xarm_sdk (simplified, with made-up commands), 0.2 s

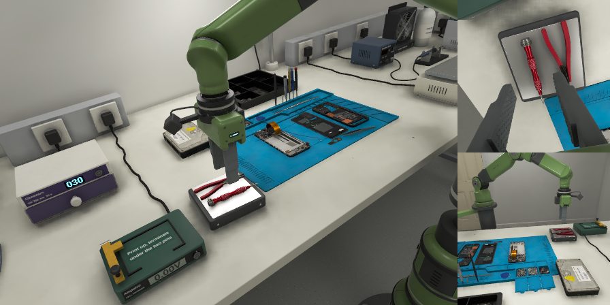R 530 135 93, 1 0 -100, 64 -77 0, 46. Camera 392 589 446, 23 -81 -54, -97 -20 -11
arm.set_servo_cartesian([530.2, 134.8, 93.4, 179.9, -0.4, 39.4])
arm.set_gripper_position(380)

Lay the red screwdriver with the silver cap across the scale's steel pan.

arm.set_servo_cartesian([503.7, 113.7, 124.4, 180.4, -0.2, 39.4])
arm.set_gripper_position(707)
